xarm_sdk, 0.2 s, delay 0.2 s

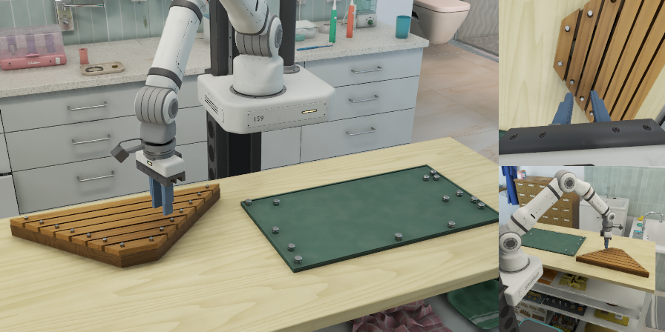R 521 -401 93, 1 -1 -100, -94 -35 0, 29. Base. Camera 1626 -635 746, -83 32 -45, 36 93 1
arm.set_servo_cartesian([521.0, -401.3, 92.7, -179.8, -0.6, -69.4])
arm.set_gripper_position(223)
base.move(0.0, 0.0, 0.0)

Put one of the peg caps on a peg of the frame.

arm.set_servo_cartesian([501.4, -342.9, 97.5, -180.1, -0.3, -51.4])
